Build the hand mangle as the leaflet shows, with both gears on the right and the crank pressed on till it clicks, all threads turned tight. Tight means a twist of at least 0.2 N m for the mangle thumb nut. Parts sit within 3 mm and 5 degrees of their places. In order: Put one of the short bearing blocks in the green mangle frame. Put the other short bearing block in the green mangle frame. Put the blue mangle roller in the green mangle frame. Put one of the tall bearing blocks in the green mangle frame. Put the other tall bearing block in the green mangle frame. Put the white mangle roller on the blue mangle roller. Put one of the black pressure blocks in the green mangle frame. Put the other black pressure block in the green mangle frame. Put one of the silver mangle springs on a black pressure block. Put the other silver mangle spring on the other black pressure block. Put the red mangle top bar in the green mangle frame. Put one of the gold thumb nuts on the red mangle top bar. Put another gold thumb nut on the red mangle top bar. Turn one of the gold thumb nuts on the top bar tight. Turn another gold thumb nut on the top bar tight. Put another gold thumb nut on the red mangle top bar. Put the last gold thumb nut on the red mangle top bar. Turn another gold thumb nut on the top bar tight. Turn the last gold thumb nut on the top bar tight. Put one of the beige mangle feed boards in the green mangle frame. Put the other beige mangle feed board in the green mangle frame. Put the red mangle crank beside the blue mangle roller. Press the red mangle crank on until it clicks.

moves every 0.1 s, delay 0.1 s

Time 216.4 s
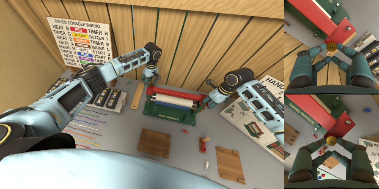C557 R593631321500600500596500528021t518482631i519519631m481507628r481493628e615582248 L513631362500600499404500472020t518518631i519481631m481492628r481508628e454573313

R488500499500567500500t500503499i500494498m500502501r500498501 L510500499500567499500t500497499i500506499
R492500500500549500500t500501500i500498500m500500499r500500499e494507503 L507500498501549499500t500499499i500502499m500501500r500500501
R496501500500523500500t500499500i500501500 L503500498501523500500t500501500i500499500m500501500r500499500
R502501499500486500500t500497500i500503500m500502500r500498500 L497500499501486500500t500503500i500497500m500499500r500501500e497499501
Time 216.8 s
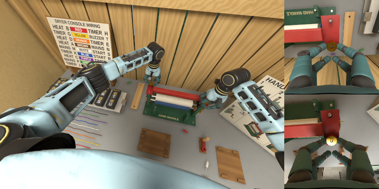C557 R590631321500600500594500467023t518481631i519520631m481508627r481492627e613585248 L516631362500600500406500533023t519519631i519481631m481491628r481509629e456572313

R507501498500456500500m500503500r500497500 L492500500500456500500t500503500i500496500m500497500r500503500
R510501499500437500500t500498500i500502500 L489501499500437500500
R511500500500430500500i500501500m500508502r500492502 L488501497500430500500t500501500i500499500m500493501r500507501
R510500503500428500500m500509503r500491503 L488501495500428500500m500492502r500508502e488508499
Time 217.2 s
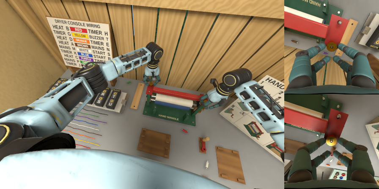C557 R593631321500600499596500528028t518478631i519522631m481512628r481488628e615582248 L513631361500600500404500473029t519522631i519477631m481488628r481512629e453574313

R509500505500428500500m500509503r500491503 L490500493500428500500m500491502r500508502
R507500507500428500500t501500500m500506502r500494502 L491501491499428500500r500506502
R506500509500429500500t501504500i500495500m500500501r500500501 L493501490500428500500t500495500i500505500m500500501r500500501
R504500510500429500500t500503499i500495498m500496499r500504499 L495501489500428500500t500497499i500505499m500503500r500496499
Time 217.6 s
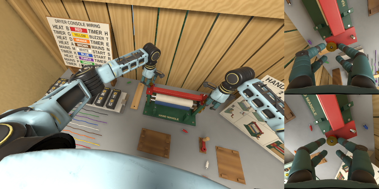C557 R596631323501600500542500591027t519479631i519522631m481520631r481480631e616578250 L510631359500600500458500409027t519521631i519478631m481480630r481520631e450577312

R501500510500433500500t500504500i500496500m500498500r500502500 L497500489500433500500t500496500i500504500m500502501r500498500
R499500507500453500500t500501500i500496499m500497499r500503499 L498501491500454500500i500504499m500502500r500497499
R499500502500481500500t500504499i500492498m500493498r500507498 L499501496500481500500t500495499i500509497m500506498r500493498
R499501496500517500500t500507497i500487495m500489496r500511496e502498498 L500501502500517500500t500493497i500513495m500510496r500489496
